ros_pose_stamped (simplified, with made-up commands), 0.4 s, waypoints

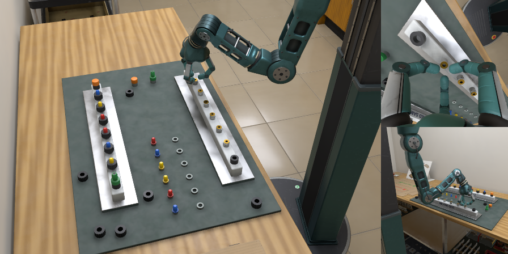R 417 -103 939, 0 0 -100, -54 84 0, 21, tips 0 -19 136, 17 10 136, -15 9 136. Base. Camera 468 1140 1804, -2 -75 -66, -100 3 0
pose: {position: {x: 0.4167, y: -0.1027, z: 0.9393}, orientation: {x: -0.281, y: 0.960, z: 0.000, w: 0.001}}
gripper: {position: 0.0208}
thumb: {thumb_x: 0.0000, thumb_y: -0.0192, thumb_z: 0.1360}
index: {index_x: 0.0165, index_y: 0.0095, index_z: 0.1363}
middle: {middle_x: -0.0154, middle_y: 0.0089, middle_z: 0.1361}
base: {forward: 0.0000, left: 0.0000, turn_left: 0.000}

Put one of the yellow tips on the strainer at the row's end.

pose: {position: {x: 0.4524, y: 0.0495, z: 0.9503}, orientation: {x: -0.332, y: 0.943, z: 0.001, w: 0.000}}
gripper: {position: 0.0239}
thumb: {thumb_x: 0.0000, thumb_y: -0.0201, thumb_z: 0.1359}
index: {index_x: 0.0179, index_y: 0.0104, index_z: 0.1364}
middle: {middle_x: -0.0181, middle_y: 0.0100, middle_z: 0.1362}
base: {forward: -0.0001, left: 0.0000, turn_left: 0.000}
